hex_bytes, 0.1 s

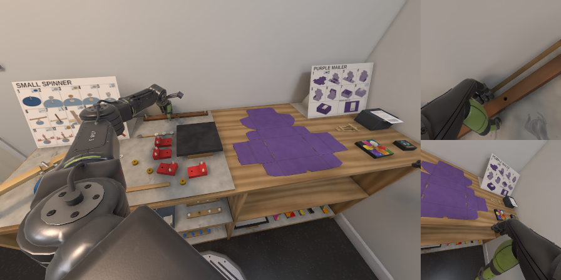R 534 305 171, 0 100 0, 45 0 89, 96, tips 15 -12 123, 21 106 124, 4 106 125, -13 107 122, -28 104 102. L -248 486 726, 0 100 0, 17 0 -99, 45, tips 15 -17 124, 21 -76 126, 4 -76 125, -12 -77 122, -28 -79 110. Base. Head 35 44. Camera 513, 0 69 72, 100 0 0

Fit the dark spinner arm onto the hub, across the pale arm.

8008008008008008000008008008008008008008008008008008008008008008008008008008008008008F57FE7D78058028307FE8008268007FF8188008008147FA800800800800800
